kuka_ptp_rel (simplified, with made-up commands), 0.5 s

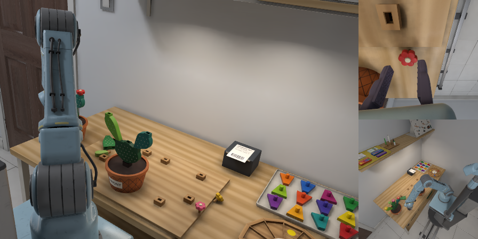R joints -50 42 6 111 -16 32 -49, 343 390 819, 0 0 -100, -98 -22 0, 43. Torso joints 491. Camera -291 -461 1439, 79 44 -42, 52 -85 10

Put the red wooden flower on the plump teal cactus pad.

PTP_REL {A1 -0.27, A2 2.01, A3 -0.31, A4 -0.08, A5 0.19, A6 -2.24, A7 1.00}
